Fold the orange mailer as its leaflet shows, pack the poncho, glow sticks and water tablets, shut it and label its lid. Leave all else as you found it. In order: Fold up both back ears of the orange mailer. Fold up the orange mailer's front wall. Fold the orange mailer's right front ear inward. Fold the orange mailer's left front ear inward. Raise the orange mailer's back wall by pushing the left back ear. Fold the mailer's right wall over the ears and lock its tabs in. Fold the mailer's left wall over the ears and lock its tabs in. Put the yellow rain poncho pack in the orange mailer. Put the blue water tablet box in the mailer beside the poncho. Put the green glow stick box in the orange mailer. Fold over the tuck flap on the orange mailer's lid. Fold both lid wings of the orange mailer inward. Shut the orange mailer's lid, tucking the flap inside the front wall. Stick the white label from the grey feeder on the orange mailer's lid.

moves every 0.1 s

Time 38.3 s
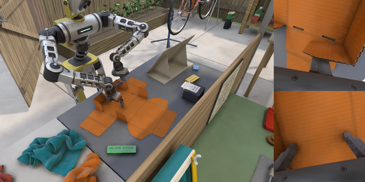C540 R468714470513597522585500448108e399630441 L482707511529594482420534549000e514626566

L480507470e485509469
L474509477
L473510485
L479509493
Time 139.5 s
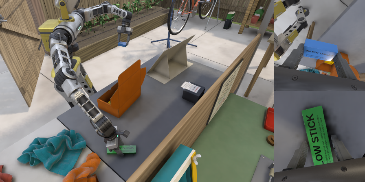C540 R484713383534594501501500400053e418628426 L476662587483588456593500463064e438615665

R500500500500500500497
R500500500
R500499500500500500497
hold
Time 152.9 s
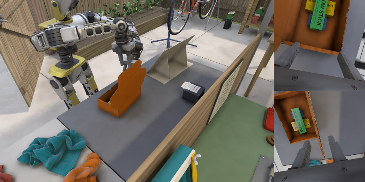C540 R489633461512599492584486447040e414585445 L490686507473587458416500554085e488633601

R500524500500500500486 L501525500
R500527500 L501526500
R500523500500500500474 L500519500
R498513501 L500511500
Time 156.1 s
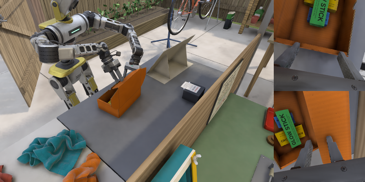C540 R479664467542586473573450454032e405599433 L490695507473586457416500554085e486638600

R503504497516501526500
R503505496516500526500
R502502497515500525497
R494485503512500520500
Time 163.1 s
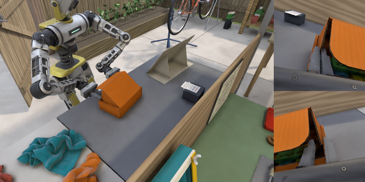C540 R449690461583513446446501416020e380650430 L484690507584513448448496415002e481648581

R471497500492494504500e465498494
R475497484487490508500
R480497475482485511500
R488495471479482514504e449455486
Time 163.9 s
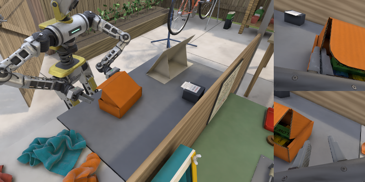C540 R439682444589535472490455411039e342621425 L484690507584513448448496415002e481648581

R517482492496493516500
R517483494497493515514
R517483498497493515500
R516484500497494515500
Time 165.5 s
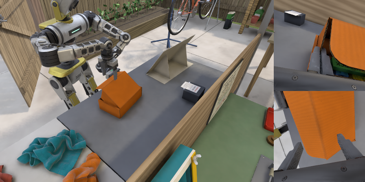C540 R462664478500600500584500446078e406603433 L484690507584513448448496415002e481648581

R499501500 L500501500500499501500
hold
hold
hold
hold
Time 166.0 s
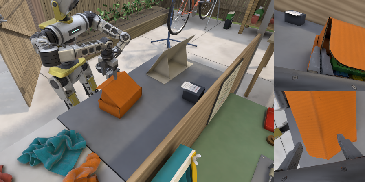C540 R462664478499600500584501446078e406603433 L484690507585513449449496414002e481648581

R501511500501500502503
R502523499503500504506e505508502
R503527498503500505500e508511504
R503525499503500505500
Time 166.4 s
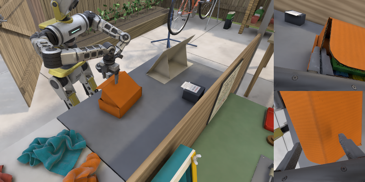C540 R462672478494600504584507446084e408606434 L484690507585513449449496414002e481648581

R501521500
R500516500500500499500 L500501500500500501516
R500509500
L500501500500500500514e499505506
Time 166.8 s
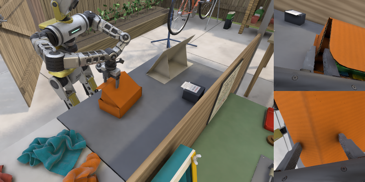C540 R463678478493600505584508446084e409610434 L484690507585514449449496414018e481648581

L500500501500501499500e498506509
L500500502501501499500e499504509
L498499503502501499500e499504508
L493499505501501499500e498506509
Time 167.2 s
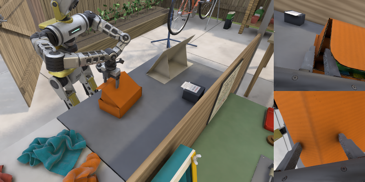C540 R463679478494600505584508446084e409610434 L483690508584513448447498415020e480651585

L484498511501502499500e494513514
L478497517502502498500e491517521
L486498525506505495500e494510533
L501497529510508492500e501496544
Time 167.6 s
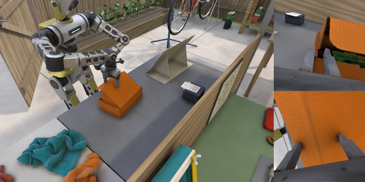C540 R463679478494600505584508446084e409610434 L477690513583513445445502417020e477656595

L512497527516513490500
R500501499499500499492 L519496524520515488500e512465543
R502503498496500494500 L527496523522511489500e506466543
R503505498492500489485 L534496521523504491504e502471537
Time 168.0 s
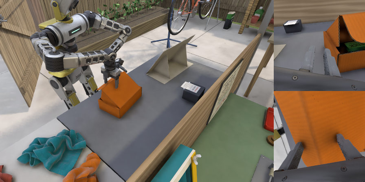C540 R463679477497600502584503446076e408610433 L485688527573517434433535435020e481644614

R504506498491500486500 L542496512525498493500e505474515
R504506497491500485490 L548496502526493494500e512474494
R505505496491500485500 L551496496527492494500e513478480
R505506496491500486495 L550496494527492494504e513479474
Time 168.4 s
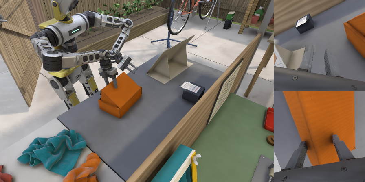C540 R464681476516598489583481447058e407609432 L502686529579531446441561448024e485633615

R504507498491500486500 L549495494528491494500e512480469
R501510500492500487500 L549495494528491495500e510481466
R498513501492500488500 L549495495528492495500e508481465
R497514502494500490506 L550495496529493496500
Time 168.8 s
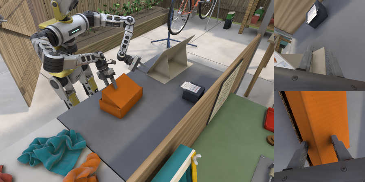C540 R465685476538589475575455452053e408611433 L527684526588541475454585476028e489624600

R495513503499500498500 L550495497529493496500
R494511503504500507508 L549495497528493496500
R491510504510500517500 L549494498526494496500
R491508505514500524500 L545494498522495496500e495502463
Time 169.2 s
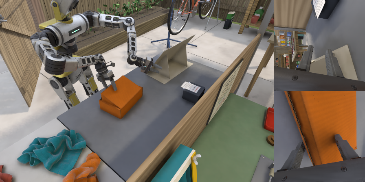C540 R463690478531593480578463450068e408613433 L549681524592539502461591509028e489621584

R493509504515500524500 L527497499513497498500e496502476
R496511504513500520500 L508500500505499499500
R497512503509500513500
R498512502505500507500
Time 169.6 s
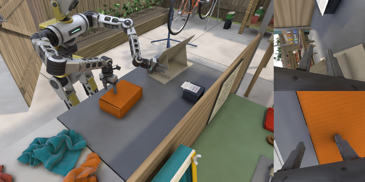C540 R461693479504600497584495446068e409616434 L556680524593537509462591519028e488622578

R499509501502500503500 L500501500
hold
hold
R497482495e494488495
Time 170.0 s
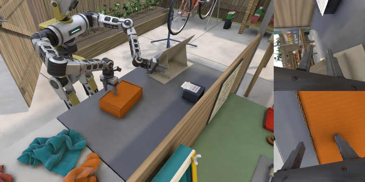C540 R460696479501600500584499446068e409617434 L556680524593536509463591519028e488622578

R493463488e486478491
R489457478e475477485
R486464473e470482484
R491479481
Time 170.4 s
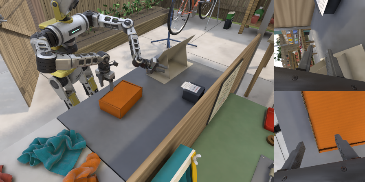C540 R457681472501600500584499446068e400608428 L556680524593536509462591519028e488622578

R497493494
hold
hold
B501500499
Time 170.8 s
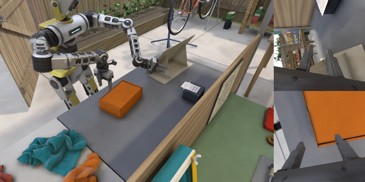C540 R455678469500600500584500446068e398607428 L556680524593536509462591519028e488622578

B506500489
B515500472
R500501498 L500501498 B524499456
L501501497 B528499450
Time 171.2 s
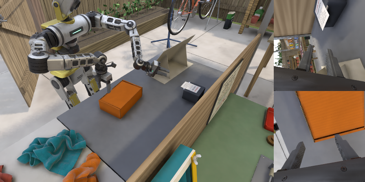C540 R454678461500600500580500440068e394607424 L558680508593536502464591522028e495622567

L500501498 B526499454
B518499467
B508499485
R500500502 L500498503
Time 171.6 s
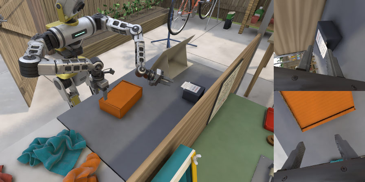C540 R451678449500600500573500432068e388607419 L560681485593537493466591526028e503622550

hold
hold
R500500499 L500501499
hold
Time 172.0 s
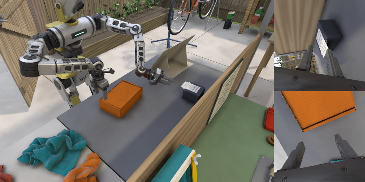C540 R451678450500600500573500432068e388607419 L560680486593536493466591526028e503622551

hold
hold
L510504519
L521509538
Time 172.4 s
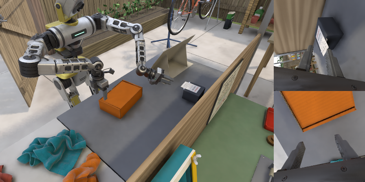C540 R451678450500600500573500432068e388607419 L563682492593536493466591526028e504622553

L529514543500499500500
L529516535e505512527
L519510520
hold
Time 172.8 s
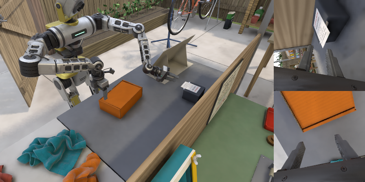C540 R451678450500600500573500432068e388607419 L573687504593536493466591525028e507625565

L500500500
hold
L501502500
L509510501
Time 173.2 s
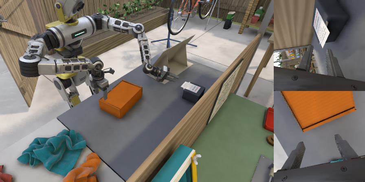C540 R451678450500600500573500432068e388607419 L573687504593536493466591525028e507626565

L516519501
L520520500
L520515499500500500496
L517508497
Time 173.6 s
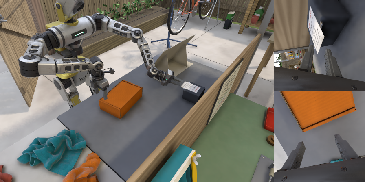C540 R451678450500600500573500432068e388607419 L582694504593536494466591525024e504632560

L513502496
L511497495
L508496494
L504497496
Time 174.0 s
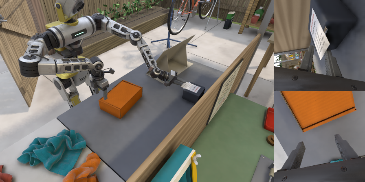C540 R451678450500600500573500432068e388607419 L587694501593537493466591525024e502635556

L501498499499500500497
hold
L501500500500500500490
hold
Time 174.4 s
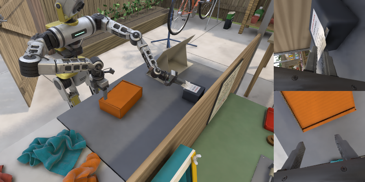C540 R451678450500600500573500432068e388607419 L587694501593537493466591525011e502635555

hold
hold
L500499501500500500489
hold
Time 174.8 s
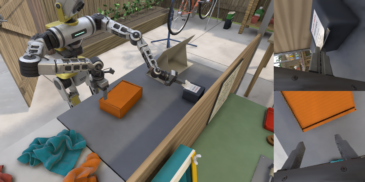C540 R451678450500600500573500432068e388607419 L587693501593536493466591525000e502635555

hold
hold
L500497500
L502488498
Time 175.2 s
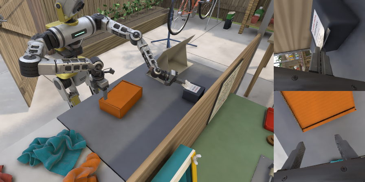C540 R451678450500600500573500432068e388607419 L587692501593537493466591525000e502634556

L505480497
L506478496
L505478497
L503474497e505481502
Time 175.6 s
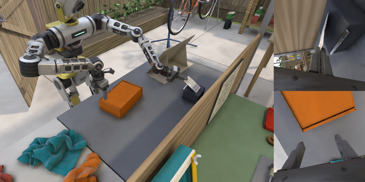C540 R451678450500600500573500432068e388607419 L589684500593537493466591525000e504629557

L503470498
L502468498
L502476499
L501489500
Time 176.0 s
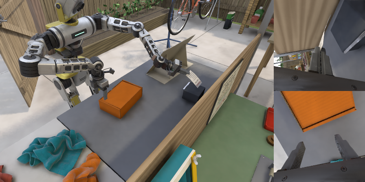C540 R451678450500600500573500432068e388607419 L590671499593537493466591525000e506621559

L500498500
hold
hold
B496500497
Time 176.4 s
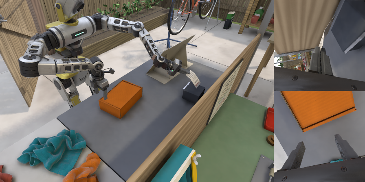C540 R451678450500600500573500432068e388607419 L590671499593537493466591525000e506621559

B486500487
B473501472
L497498499 B459502459
R498499500 B449502449
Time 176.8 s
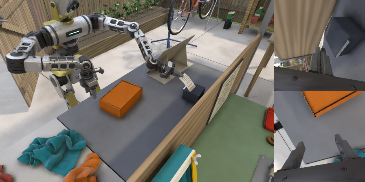C540 R432678453500600500566500425068e370607427 L574671488592537484468591528000e498621557

L499499500 B443502443
R499500500 L499499500 B441503440
B443503442
R500500501 L501500500 B449503448
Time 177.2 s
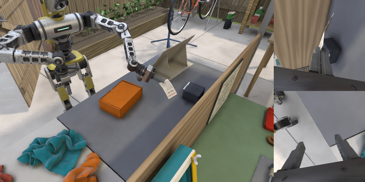C540 R395678464500600500552500415068e330607449 L542671474588536468474591533000e480621554

B458502457
L501501500 B470501469
L502501501 B485501484
R502500499 L503502501
